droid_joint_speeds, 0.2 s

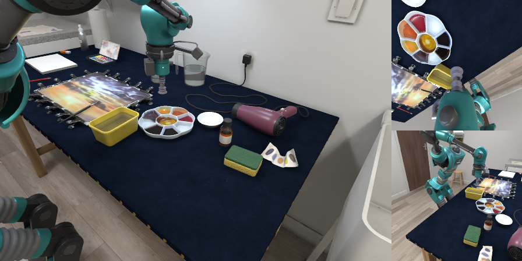R joints 7 134 7 101 -50 66 -134, 418 -308 182, -1 0 -100, -54 -84 1, 40. Torso joints 356. Camera 24 -730 454, 65 50 -57, 63 -78 3

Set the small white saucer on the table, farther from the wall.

[-0.97, 0.12, 0.47, -0.82, 0.09, -0.08, 0.28, 0.00, 0.000]
